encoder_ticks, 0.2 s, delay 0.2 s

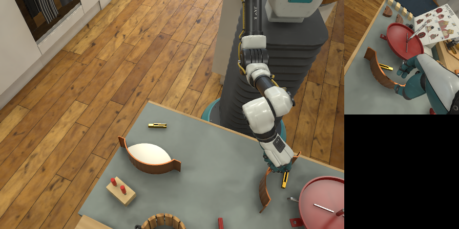R joints 44 -3 75 25 -92 -44, 615 -121 112, 0 0 -100, 61 79 0, 23, tips 15 28 124, 23 66 125, 6 66 125, -10 40 66, -21 39 60. Torso joints 352. Base. Camera 1031 -434 940, -58 -2 -81, -4 100 0
2553,2010,2904,2335,999,1548,23,15,28,124,23,66,125,6,66,125,-10,40,66,-21,39,60,352,0,0,2048

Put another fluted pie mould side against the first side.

2541,2010,2879,2332,1032,1532,17,15,32,124,23,61,125,6,61,125,-10,40,66,-21,39,59,352,0,0,2048
